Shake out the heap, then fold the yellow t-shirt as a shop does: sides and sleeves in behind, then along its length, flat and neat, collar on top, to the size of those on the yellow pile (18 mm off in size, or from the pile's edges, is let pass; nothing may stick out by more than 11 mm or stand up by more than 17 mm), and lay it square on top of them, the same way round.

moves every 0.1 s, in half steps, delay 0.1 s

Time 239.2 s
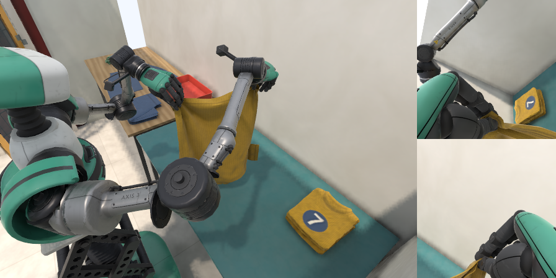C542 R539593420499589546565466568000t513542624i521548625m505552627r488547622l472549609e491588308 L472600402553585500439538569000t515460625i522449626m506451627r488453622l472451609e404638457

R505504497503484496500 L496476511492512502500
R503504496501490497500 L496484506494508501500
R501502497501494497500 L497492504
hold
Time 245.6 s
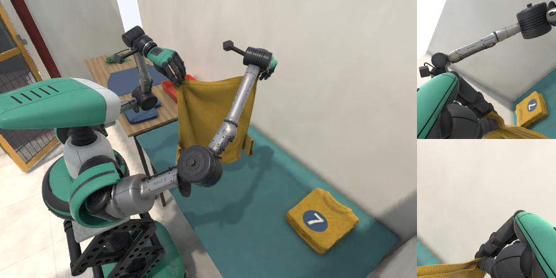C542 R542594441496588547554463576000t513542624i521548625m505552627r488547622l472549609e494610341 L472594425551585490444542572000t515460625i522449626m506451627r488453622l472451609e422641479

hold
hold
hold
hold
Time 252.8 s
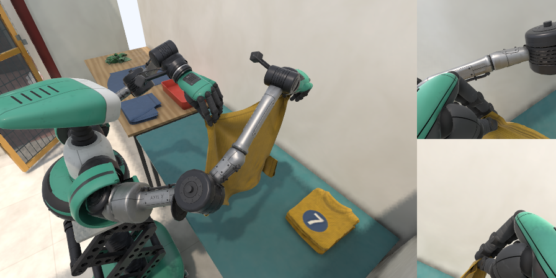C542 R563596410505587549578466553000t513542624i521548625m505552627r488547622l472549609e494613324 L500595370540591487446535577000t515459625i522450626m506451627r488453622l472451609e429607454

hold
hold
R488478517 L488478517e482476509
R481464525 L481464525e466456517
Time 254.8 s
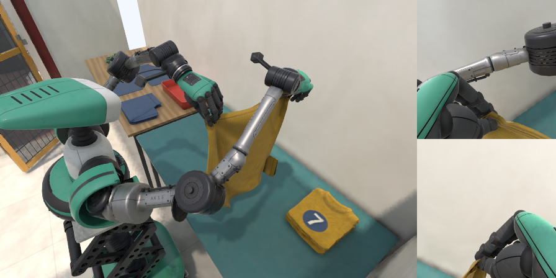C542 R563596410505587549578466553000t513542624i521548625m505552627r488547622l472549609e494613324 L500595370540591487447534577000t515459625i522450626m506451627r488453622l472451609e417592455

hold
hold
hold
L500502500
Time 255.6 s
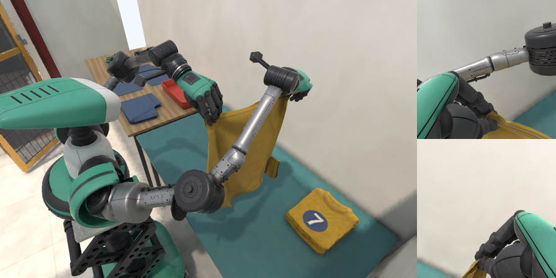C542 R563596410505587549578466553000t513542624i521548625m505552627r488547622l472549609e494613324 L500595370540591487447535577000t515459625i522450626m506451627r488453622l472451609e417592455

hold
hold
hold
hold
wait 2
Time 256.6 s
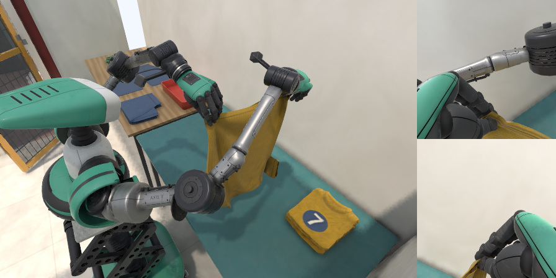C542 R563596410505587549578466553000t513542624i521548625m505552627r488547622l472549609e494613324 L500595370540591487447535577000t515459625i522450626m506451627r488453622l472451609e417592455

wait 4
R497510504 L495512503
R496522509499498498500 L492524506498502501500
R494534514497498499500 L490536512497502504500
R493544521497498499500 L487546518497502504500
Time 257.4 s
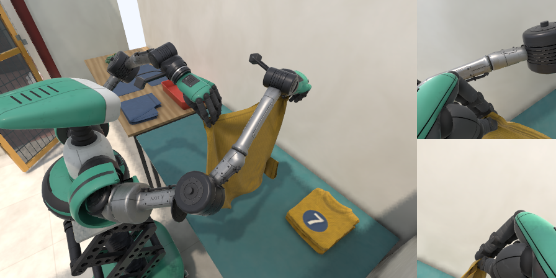C542 R563599411505587548577466554000t513542624i521548625m505552627r488547622l472549609e495614323 L499598371540591486447535577000t515459625i522450626m506451627r488453622l472451609e417594459

R489552528496496497500 L481556525497502504500
R486558534496496497500 L477562529498502505500e483518546
R479558539495496498500 L473562536e475514548
R475558544495494498500 L470558539
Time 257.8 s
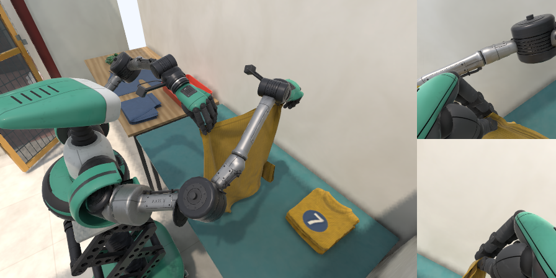C542 R561608417505588546575466556000t513542624i521548625m505552627r488547622l472549609e495618322 L495608375537592485447534577000t515459625i522450626m506451627r488453622l472451609e415597466

R470554546494494496500 L468556543
R466556548494496496500 L467556546
R465552551494496496500 L469554549
R465552551493496499500 L467552550e459522547
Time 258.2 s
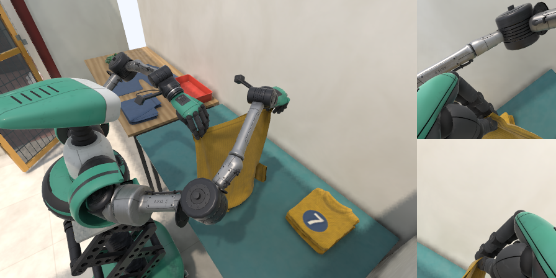C542 R554622428506591542572467561000t513542624i521548625m505552627r488547622l472549609e497621324 L488622386537592484447534577000t515459625i522450626m506451627r488453622l472451609e406603481

R466552548493494499500 L467554550
R466552548494494496500 L468554547
R468556547496494496500 L470554546500500500500
R468556547496494497500e503504519 L470556546
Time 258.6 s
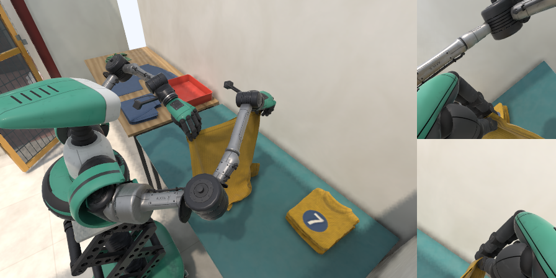C542 R548631437506592538570469565000t513542624i521548625m505552627r488547622l472549609e498622328 L482632396536592484447535577000t515459625i522450626m506451627r488453622l472451609e399608488

R469554545496494497500 L469556545
R467552546496494496500 L469556545498500501500
R468556547496494496500 L468556547
R469554549496494496500 L470554548499500498500
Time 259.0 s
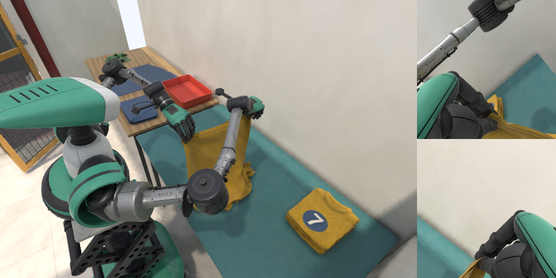C542 R541643447506593535566470569000t513542624i521548625m505552627r488547622l472549609e499624333 L476643406537592483447535577000t515459625i522449626m506451627r488453622l472451609e390616496

R470556546496494496500 L470556546e445534520
R469554545496494496500e501510533 L469558545
R469556545496494497500e499504538 L469556545
R470552546498494496500e498508537 L470554546500500500500
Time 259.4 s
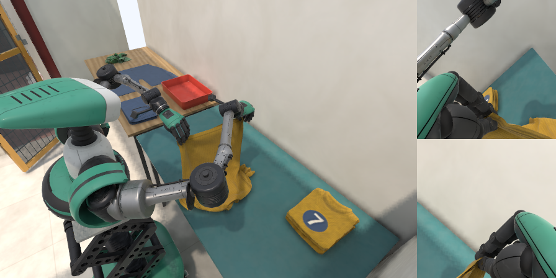C542 R534655457508594532562470573000t513542624i521548625m505552627r488547622l472549609e499626340 L469655416537591482447537577000t515459625i522449626m506451627r488453622l472451609e378624502

R469556545496494496500 L470556546
R470556546496494496500 L470558546
R470554546497494495500 L470558546500500500500
R469556545497494495500 L470558546
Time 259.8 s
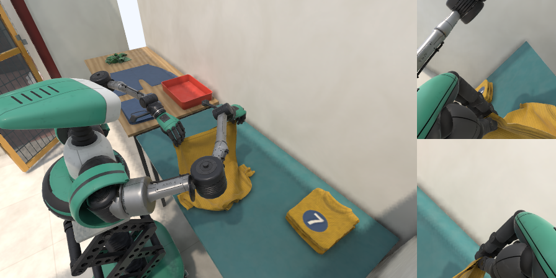C542 R528666468509595530557471576000t513542624i521548625m505552627r488547622l472549609e499629350 L463667426538591482447537577000t515459625i522449626m506451627r488453622l472451609e365633504

R470556544497492495500 L470558544499500498500
R470558542499490494500 L470558544497500499500
R470560542500490491500 L470558544
R470558544500490491500 L471560546499500498500
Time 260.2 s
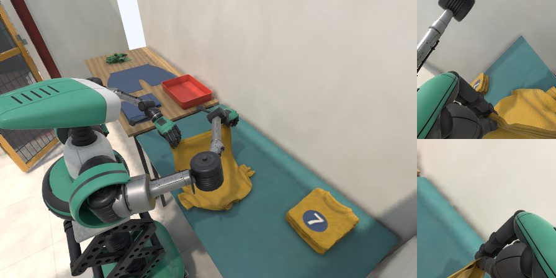C542 R522679477511595529552470580000t513542624i521548625m505552627r488547622l472549609e497634359 L456679436539590480448539576000t515459625i522449626m506451627r488453622l472451609e351640502

R470558544500490491500 L471560546499500498500
R471560541500490491500 L470560544
R471558541500490491500 L470560544499500498500
R471558541501490493500 L470560544
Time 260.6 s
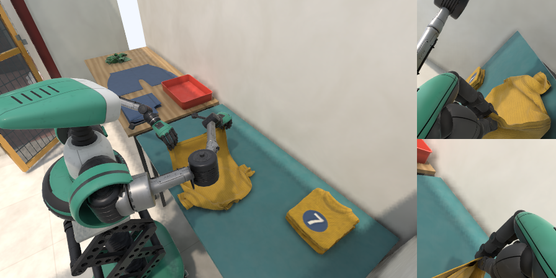C542 R515691487515594529543467584000t513542624i521548625m505552627r488547622l472549609e494640368 L450691446540589479448541575000t515459625i522449626m506451627r488453622l472451609e341643499

R470558542501490493500 L470560544497500499500
R470558542500490491500 L470560544
R469558545500490491500 L470558546499500498500
R469556545500492491500 L470556546499500498500
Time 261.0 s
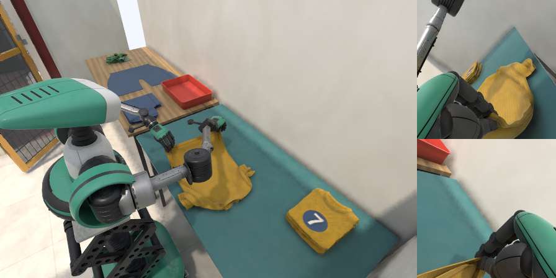C542 R509705497519593530534465587000t513542624i521548625m505552627r488547622l472549609e486650380 L443705456541588477449544574000t515459625i522449626m506451627r488453622l472451609e335644496

R469554545501492493500e453544548 L468556547496500497500
R470552546501494493500e443552546 L468556547494500496500
R473548540501494493500e439548544 L471548541496500496500
R477540534e443536537 L477540534496502497500
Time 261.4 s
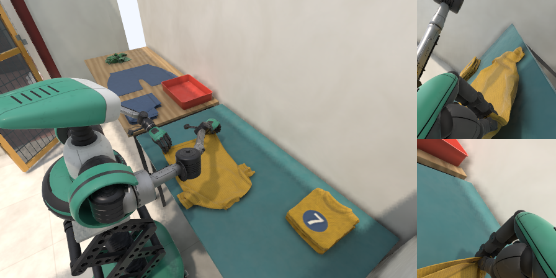C542 R503715506521593531528464589000t513542624i521548625m505552627r488547622l472549609e478657388 L438715465543586474449547572000t515460625i522449626m506451627r488453622l472451609e334645496

R487526522501498497500e455520527 L485526523
R491518513501498497500e470512517 L491518513
R496510509e478506513 L493512508500500500500
R495508507 L496510504
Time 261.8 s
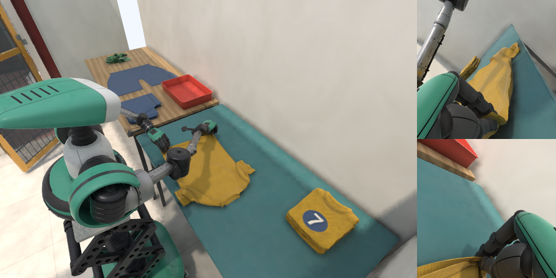C542 R499721512523592532525463590000t513542624i521548625m505552627r488547622l472549609e468663395 L434721471544585472451549572000t515460625i522449626m506451627r488453622l472451609e335645496

hold
hold
hold
hold
hold
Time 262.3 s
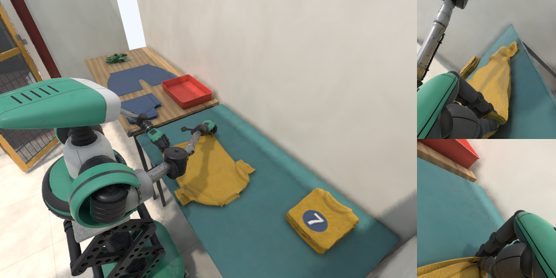C542 R499722513523592532525463589000t513542624i521548625m505552627r488547622l472549609e465663396 L434722472544585472451550572000t515460625i522449626m506451627r488453622l472451609e335646496

L499502498
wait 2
R497506499 L496506497e499502498
R495512498 L492512497e497502499
R492518497 L489516496e497502499
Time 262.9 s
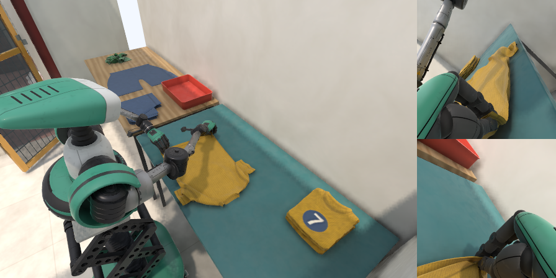C542 R498722513523592532525463589000t513542624i521548625m505552627r488547622l472549609e466664396 L433722471544585472451550572000t515460625i522449626m506451627r488453622l472451609e335646496

R490520498e489506501 L487518496e491508496
R490518498e486504503 L487516496e493508495
R493512499e489502501 L489514496e493508495
R496510497e495502498 L495508498499500498500e493510495
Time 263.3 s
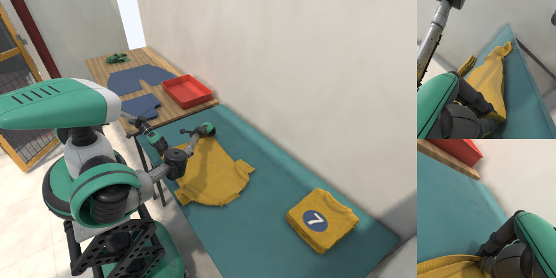C542 R497726512523592532525463589000t513542624i521548625m505552627r488547622l472549609e465665396 L431725470544585472451549572000t515460625i522449626m506451627r488453622l472451609e334646496

Le499502498
L500502500e499500498
Le497502499
Le497500499
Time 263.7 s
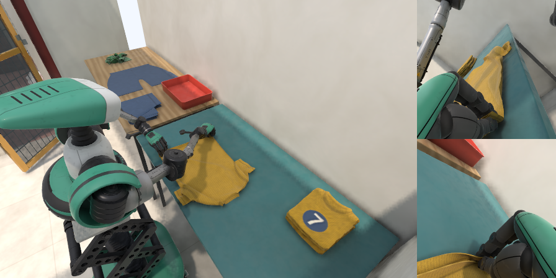C542 R496726512523592532525463589000t513542624i521548625m505552627r488547622l472549609e464666396 L431726470544585471451550572000t515460625i522449626m506451627r488453622l472451609e334647495

hold
hold
R500502500
Rt507533482i498482491m500487493l500501500 Lt505464480i497520490m499512492
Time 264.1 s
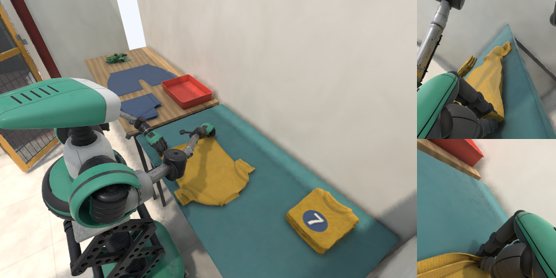C542 R496726512523592532525463589000t513542624i521548625m505552627r488547622l472549609e464666396 L431726470544585471451550571000t515460625i522449626m506451627r488453622l472451609e334647495

Rt505519491i499494497m499497496r499508501l498507501 Lt503479489i498509496m498502496r499492501l499494501
Rt503495499i501512501m498510498r499518500l498516501 Lt500504498i499490500m498489499r499484501l498482501
Rt502479501i502522501m498514499r499521500l500524500 Lt500518500i499482501m499480500r499476501l499477500
Rt504477501i499522500m500514499r501515500l501517499 Lt501521501i500480499m500481500r501485499l501483499
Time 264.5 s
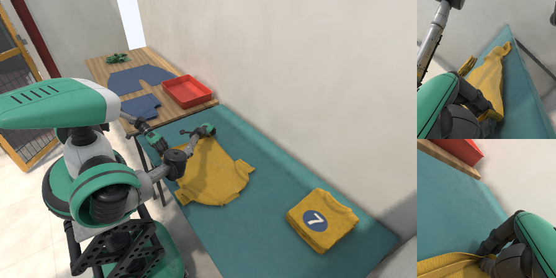C542 R496726512523592532525463589000t513541623i522555626m504558625r487560622l471560611e464666396 L431726470545585471451550571000t515460623i521444626m504444625r487441623l471439611e334647495

Rt502480501i499515499m500511500r501509499l502508499 Li500486499m500487499r501491498
Rt502484501i499505500l501503499 L500504500500500500500i500495499m500495499l501497499
Rt501486501 Lt500509501m500499500
Rt501486501i500499500l500501500 Lr500499500
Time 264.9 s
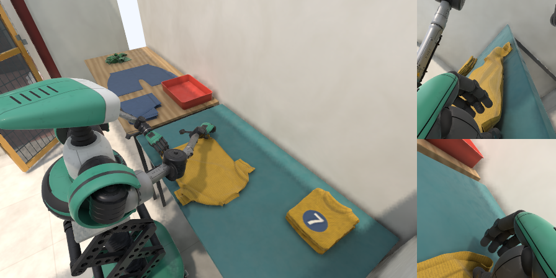C542 R496725512523592532524462589032t515525623i521572626m504572625r488572621l472574609e464665396 L431726470545585471451550571030t515474623i521428625m504428625r488428621l472426609e334647495

Lt501509501e499500498
Rt501487502 L500506500t501510501e499502498
Lt501511501e490512494
Rt502488502
Rt502488502 L499508503500500500500t501510502
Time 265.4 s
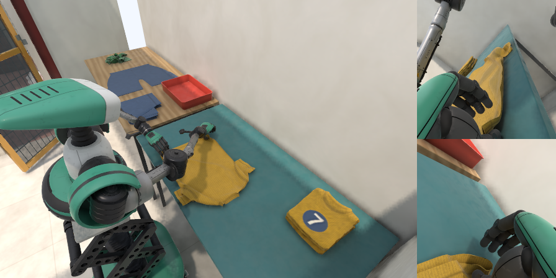C542 R496725512523592532524462589034t515523623i521571625m504572625r488572621l472574609e465666396 L431725470545585471451550572032t515476623i521428625m504428625r488428621l472426609e334647495

L499508503e488522490
Lt502510502e487524488
Rt502489502 Le487526487
Lt502511501e486530485
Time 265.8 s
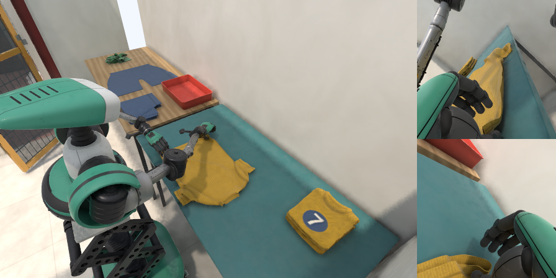C542 R496725512523592532524462589035t515522624i521572625m504572625r488572621l472574609e465665396 L430725470545585472451550571033t514476624i521428625m504428625r488428621l472426609e331651493

Le481536480
Lt502511501e481544476
Le480552470
Lt502512501e483556466
